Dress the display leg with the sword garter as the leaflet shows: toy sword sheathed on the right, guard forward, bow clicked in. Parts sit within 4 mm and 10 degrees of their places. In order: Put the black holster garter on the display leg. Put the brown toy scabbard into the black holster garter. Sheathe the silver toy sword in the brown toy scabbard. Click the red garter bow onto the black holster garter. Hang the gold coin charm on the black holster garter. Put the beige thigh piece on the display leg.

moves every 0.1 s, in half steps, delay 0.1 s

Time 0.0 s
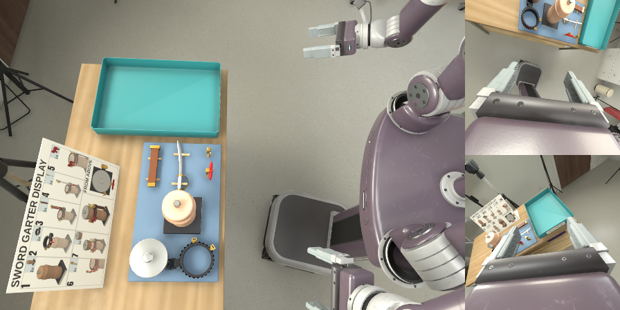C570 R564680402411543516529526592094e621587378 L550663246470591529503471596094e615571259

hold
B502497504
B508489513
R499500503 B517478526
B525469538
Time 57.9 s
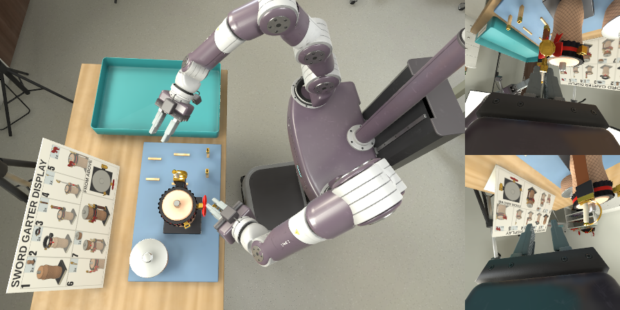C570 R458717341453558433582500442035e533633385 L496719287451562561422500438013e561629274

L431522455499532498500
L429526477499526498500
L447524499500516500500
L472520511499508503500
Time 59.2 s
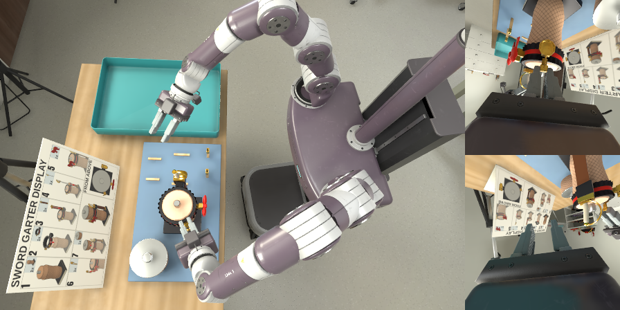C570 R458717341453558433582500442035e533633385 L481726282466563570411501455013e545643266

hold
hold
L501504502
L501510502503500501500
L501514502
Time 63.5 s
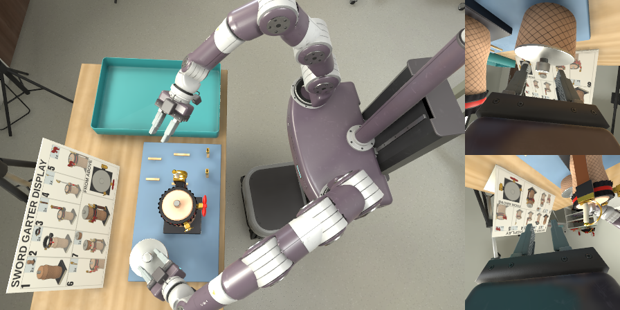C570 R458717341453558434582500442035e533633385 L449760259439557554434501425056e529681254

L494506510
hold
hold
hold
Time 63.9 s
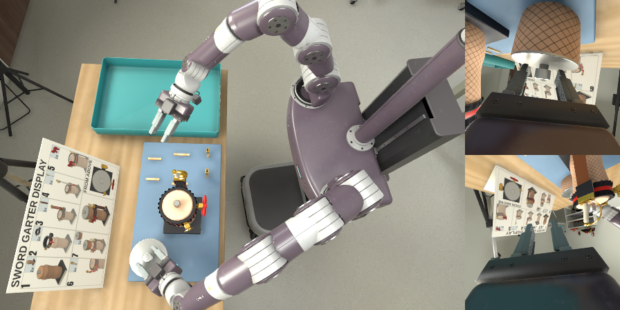C570 R458717341453558433582500442035e533633385 L448761260438557554434501425056e528682255

L503498501500500500460
L503498501500500500460
L503496501498500501460
L501496502498500501490
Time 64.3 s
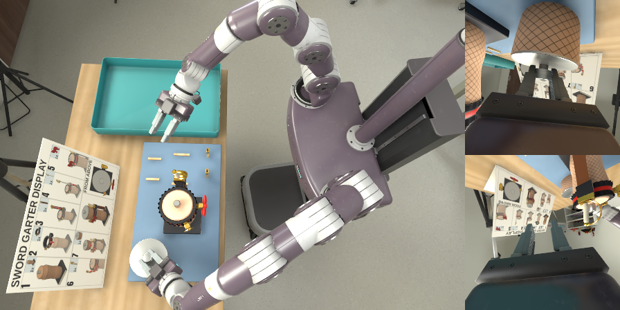C570 R458717341453558433582500442035e533633385 L448761260438558554434500424029e528682255

L501498502500500500490
L501498502500500500490
hold
hold
hold
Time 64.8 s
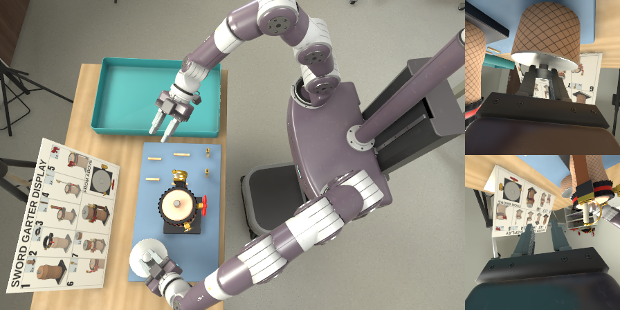C570 R458717341453558433582500442035e533633385 L448761260439558554434501424029e528682255

hold
L503482501
L503464501
L501438502
L505420504
L508406507
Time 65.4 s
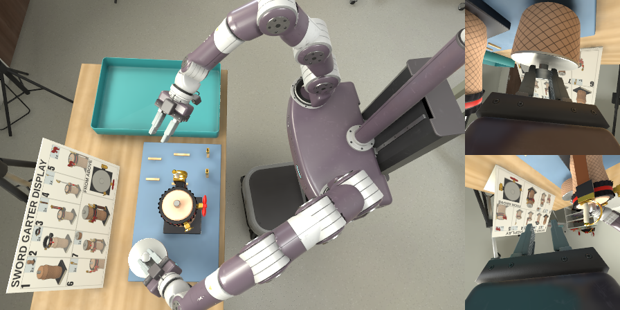C570 R458717341453558433582500442035e533633385 L448750260438558553435501424029e530672256

L509400509
L509396513
L513396516501502502500
L516398521
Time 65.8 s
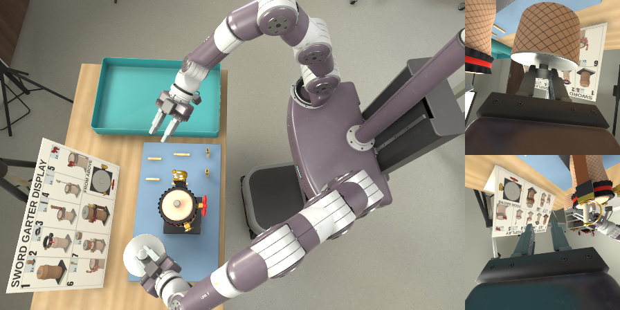C570 R458717341453558433582500442035e533633385 L450729262438558554435500424029e536657260

L519400526
L523404535
L528410544
L536424558
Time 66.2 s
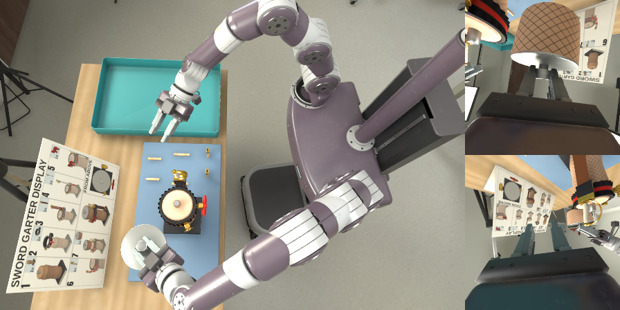C570 R458717341453558433582500442035e533633385 L454712268438557554435500424029e544642267

L544442569
L550462580
L552480584
L550492580
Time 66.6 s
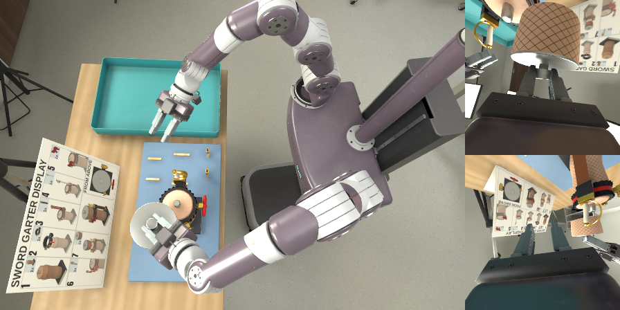C570 R458717341453558433582500442035e533633385 L464702282438557554435500424029e554631277

L546500568
L534500550
L521500532
L511498517
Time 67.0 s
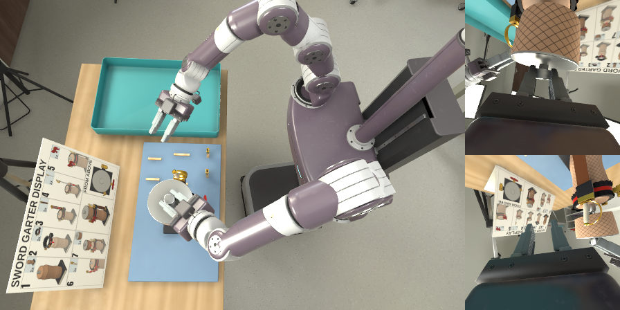C570 R458717342453558433582500442035e533633385 L472702296438557554434500425029e560627283

L506498506500500500500
hold
hold
L504508498
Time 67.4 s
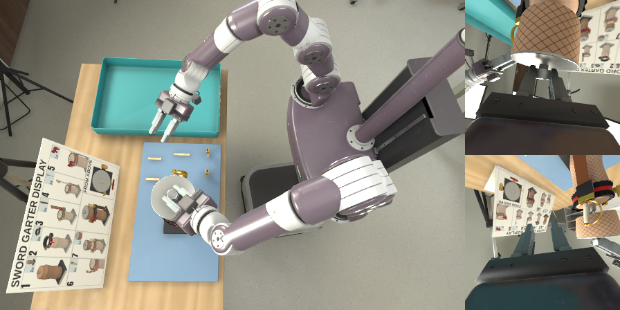C570 R458717341453558433582500442035e533633385 L473702296438558554434500425029e560626284

L504520498
L502530499
L502532499
L502530499
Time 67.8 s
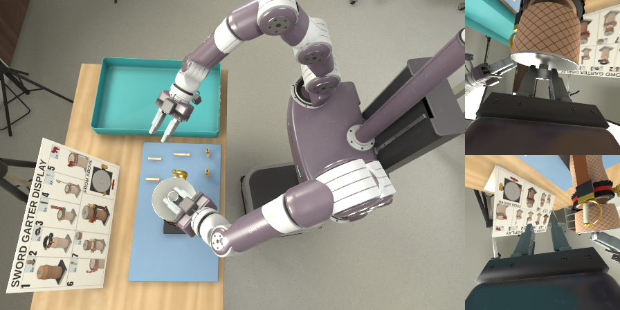C570 R458717341453558433582500442035e533633385 L472709296438557554434500425029e557629282

L503524501
L503510501
hold
hold
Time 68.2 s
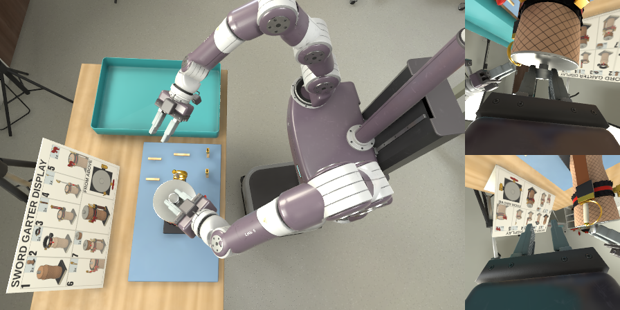C570 R458717341453558433582500442035e533633385 L472711296438557554434500425029e555630281

L503500501500500500527
hold
hold
L503498501
L508492498
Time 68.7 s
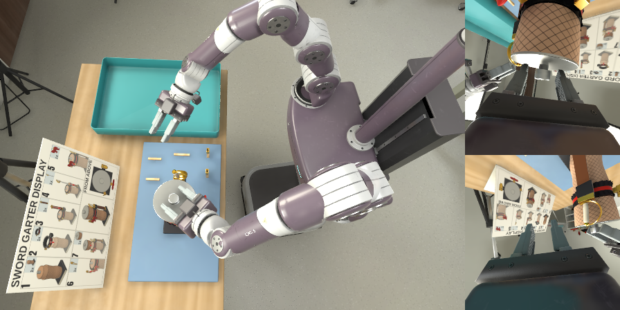C570 R458717341453558433582500442035e533633385 L472712296438557554434500425056e555630281

L515482490
L525466480
L537450471
L544444467
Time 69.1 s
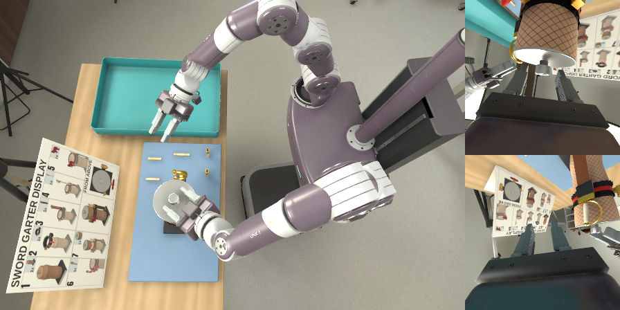C570 R458717341453558433582500442035e533633385 L477705292438557554434500424056e561627281

L546442466
L539450470
L527464479
L517478489
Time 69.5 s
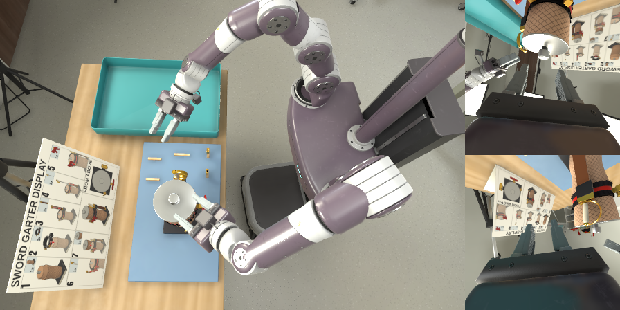C570 R458717341453558433582500442035e533633385 L485696286438557554435500424056e570622282

hold
hold
hold
hold
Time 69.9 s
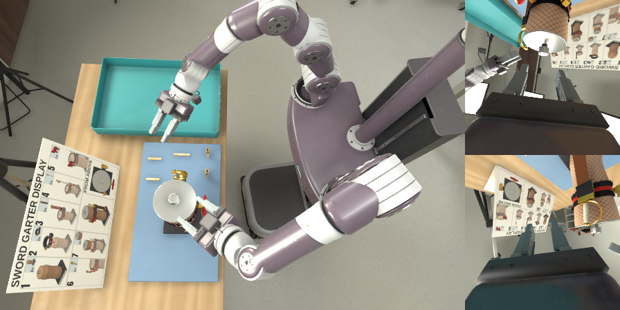C570 R458717341453558433582500442035e533633385 L486694285438557554434500425056e571622282

hold
hold
hold
hold
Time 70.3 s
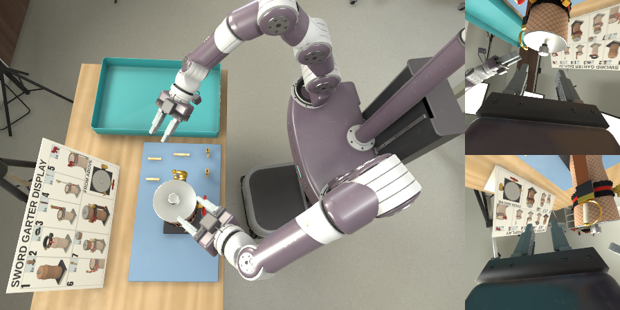C570 R458717341453558433582500442035e533633385 L486694285438557554434501425056e571622282

hold
hold
hold
hold
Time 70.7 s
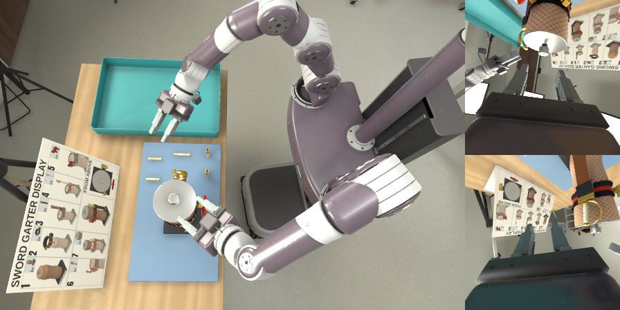C570 R458717341453558433582500442035e533633385 L486694285438557554434501425056e571622282

done
